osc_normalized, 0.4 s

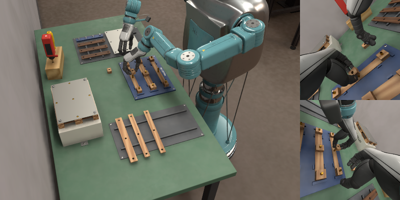R 442 -201 89, 0 0 -100, 82 57 0, 45, tips 15 17 125, 21 77 125, 4 77 125. L 476 -82 54, 0 0 -100, -99 15 0, 17, tips 15 -28 124, 21 -61 125, 4 -59 125. Base. Camera 963 996 1016, -34 -62 -70, -88 48 0

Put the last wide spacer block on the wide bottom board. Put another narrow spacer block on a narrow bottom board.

[0.000, 0.000, 0.000, 0.000, 0.000, 0.000, 0.06, 0.000, 0.000, 0.000, 0.000, 0.000, 0.000, 0.000, 0.000, 0.000, 0.018, 0.021, -0.008, 0.003, -0.001, -0.140, 0.95, 0.000, 0.000, 0.000, 0.000, 0.000, 0.000, 0.000, 0.000, 0.000, 0.000, 0.000, 0.000]
